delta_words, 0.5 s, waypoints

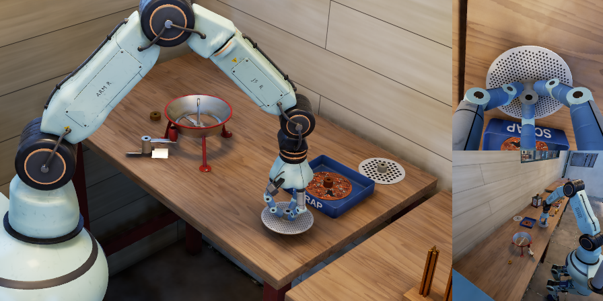R 165 1049 1348, 0 100 -1, -48 1 88, 17, tips 0 -14 146, 15 9 145, -15 9 146. Base. Camera 1102, 1 55 84, 100 -2 0

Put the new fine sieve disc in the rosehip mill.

R left 90 up 77 away 142 tipaway 0 close 15t500515492i482490489m519488488
